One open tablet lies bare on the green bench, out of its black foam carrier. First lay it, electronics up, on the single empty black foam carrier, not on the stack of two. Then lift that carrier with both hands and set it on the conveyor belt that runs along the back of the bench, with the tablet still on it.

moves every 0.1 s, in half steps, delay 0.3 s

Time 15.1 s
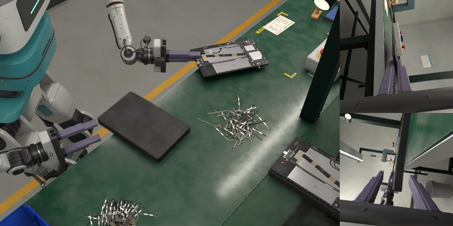C548 R437747450588500547500600500064e335697382 L523742538600502499502400500006e432698595

L427488428501532496500e492494513
L425490428498532498500e493496511
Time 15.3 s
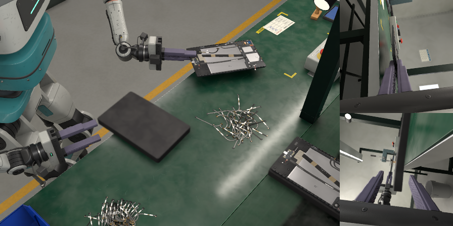C548 R437747450588500547500600500064e335697382 L518739533600502491502400500006e431696598

L425490428498534498500e495498507
L423492428498534498500e498498504
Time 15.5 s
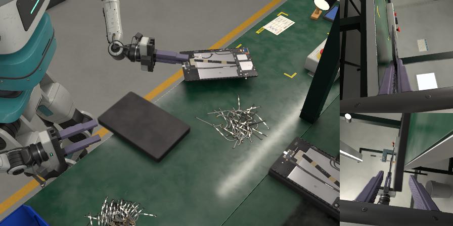C548 R437747450588500547500600500064e335697382 L512738527598501482501400500006e430695600

L422496430498532498500
L422498430498532498500
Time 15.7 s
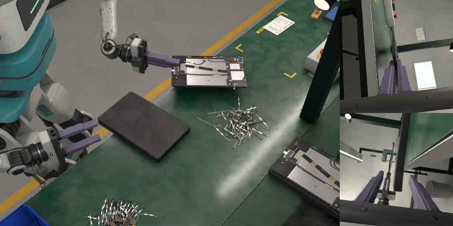C548 R437747450588500547500600500064e335697383 L501737517594501467501400500006e429694601

L422500430498534498500
L422500430498534498500e509504489
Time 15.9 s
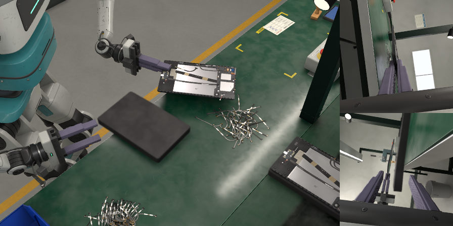C548 R437747450588500547500600500064e335697383 L495736512591501458501400500006e429694602

L422502432498532498500e514504484
L426502434498532498500
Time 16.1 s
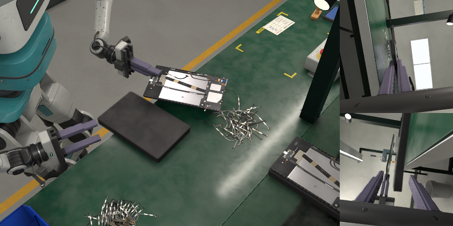C548 R437747450588500547500600500064e335697383 L486736504585501447501400500006e429694602

L431500439498530498500
L447500455498522500500
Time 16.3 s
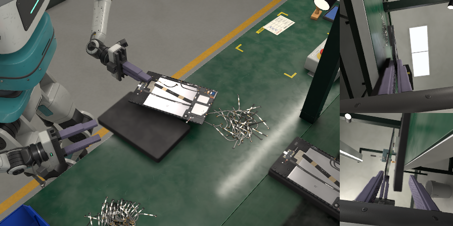C548 R437747450588500547500600500064e335697383 L475737494575501434501400500006e429694601

L465500471498514500500
L484498486498506498500
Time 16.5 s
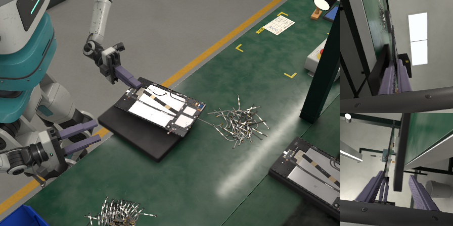C548 R437747450588500547500600500064e335697382 L467737487566501425500400500006e431694600

hold
hold
